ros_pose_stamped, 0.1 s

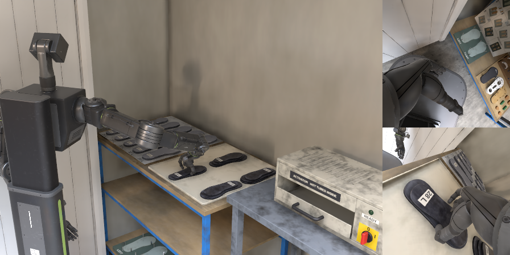R 268 -546 856, 12 -5 -99, 55 83 2, 38, tips 13 5 96, 13 74 97, 5 36 62, -8 34 56, -18 33 50. L 154 10 471, -3 -88 -48, -53 -39 75, 81, tips 13 10 103, 18 -89 104, 3 -90 105, -10 -90 102, -24 -88 86. Base. Camera -1529 -1186 1804, 88 31 -36, 33 -94 0
right_pose: {position: {x: 0.2678, y: -0.5456, z: 0.8557}, orientation: {x: 0.288, y: 0.956, z: -0.007, w: 0.063}}
right_gripper: {position: 0.0377}
right_thumb: {thumb_x: 0.0129, thumb_y: 0.0047, thumb_z: 0.0957}
right_index: {index_x: 0.0127, index_y: 0.0737, index_z: 0.0967}
right_middle: {middle_x: 0.0055, middle_y: 0.0362, middle_z: 0.0618}
right_ring: {ring_x: -0.0084, ring_y: 0.0340, ring_z: 0.0556}
right_little: {little_x: -0.0176, little_y: 0.0333, little_z: 0.0499}
left_pose: {position: {x: 0.1543, y: 0.0104, z: 0.4707}, orientation: {x: 0.825, y: -0.245, z: 0.129, w: 0.493}}
left_gripper: {position: 0.0806}
left_thumb: {thumb_x: 0.0127, thumb_y: 0.0104, thumb_z: 0.1033}
left_index: {index_x: 0.0177, index_y: -0.0890, index_z: 0.1043}
left_middle: {middle_x: 0.0034, middle_y: -0.0895, middle_z: 0.1052}
left_ring: {ring_x: -0.0105, ring_y: -0.0901, ring_z: 0.1021}
left_little: {little_x: -0.0236, little_y: -0.0879, little_z: 0.0857}
base: {forward: 0.0000, left: 0.0000, turn_left: 0.000}

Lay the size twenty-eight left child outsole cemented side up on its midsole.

right_pose: {position: {x: 0.2676, y: -0.5456, z: 0.8479}, orientation: {x: 0.287, y: 0.956, z: -0.008, w: 0.063}}
right_gripper: {position: 0.0307}
right_thumb: {thumb_x: 0.0128, thumb_y: 0.0090, thumb_z: 0.0903}
right_index: {index_x: 0.0127, index_y: 0.0695, index_z: 0.0915}
right_middle: {middle_x: 0.0055, middle_y: 0.0362, middle_z: 0.0619}
right_ring: {ring_x: -0.0084, ring_y: 0.0340, ring_z: 0.0549}
right_little: {little_x: -0.0174, little_y: 0.0333, little_z: 0.0501}
left_pose: {position: {x: 0.1545, y: 0.0103, z: 0.4706}, orientation: {x: 0.825, y: -0.245, z: 0.128, w: 0.492}}
left_thumb: {thumb_x: 0.0126, thumb_y: 0.0103, thumb_z: 0.1033}
left_ring: {ring_x: -0.0106, ring_y: -0.0901, ring_z: 0.1021}
left_little: {little_x: -0.0237, little_y: -0.0879, little_z: 0.0857}
base: {forward: 0.0000, left: 0.0002, turn_left: 0.000}
